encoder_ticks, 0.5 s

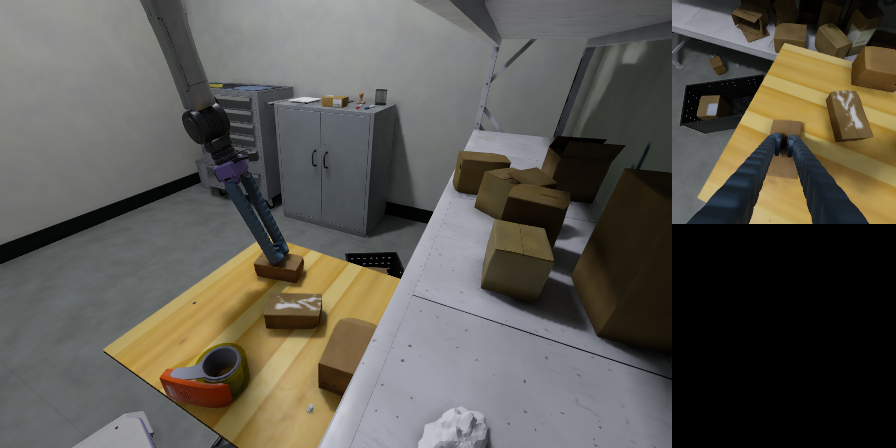R joints -11 61 108 -87 19 -26, 763 4 81, 23 -29 -93, -85 -53 -5, 13. Torso joints 210. Camera 332 -663 620, 63 61 -49, 70 -71 1
1925,2740,3272,1058,2264,1757,13,210

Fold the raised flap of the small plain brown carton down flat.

1924,2727,3276,1096,2265,1722,52,210
